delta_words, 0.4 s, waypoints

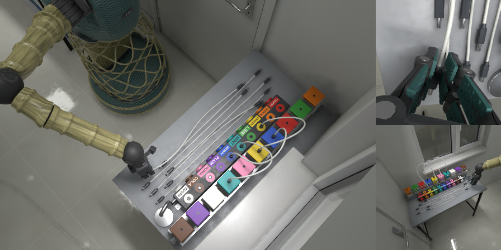R -210 1553 309, 12 99 -10, 48 -15 -86, 14. Base. Camera 1630, -2 95 32, 100 2 0

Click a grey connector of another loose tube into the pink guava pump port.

R right 45 up 29 away 7 tipnear 7 cw 21 tipright 9 close 14 B500500500
